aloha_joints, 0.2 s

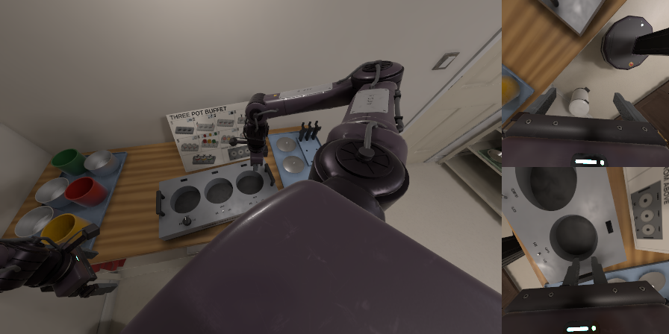R joints 82 83 -105 112 -69 -9 75, 361 -390 162, 0 1 -100, 67 -74 0, 22. L joints 110 42 -127 112 -62 5 -113, 435 192 215, 0 -1 -100, -100 -1 0, 110. Torso joints 920. Base. Head -49 55. Camera 103 -57 760, 37 -43 -82, -76 -65 0
[1.917, 0.728, -2.223, 1.953, -1.085, 0.090, -1.971, 1.00, 1.437, 1.452, -1.827, 1.960, -1.209, -0.157, 1.316, 0.20, 0.920, 0.000, 0.000, 0.000, -0.861, 0.962]

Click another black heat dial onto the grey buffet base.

[1.916, 0.728, -2.223, 1.952, -1.085, 0.090, -1.971, 1.00, 1.395, 1.636, -1.824, 2.050, -1.178, -0.180, 1.536, 0.20, 0.920, 0.000, 0.000, 0.000, -0.861, 0.961]
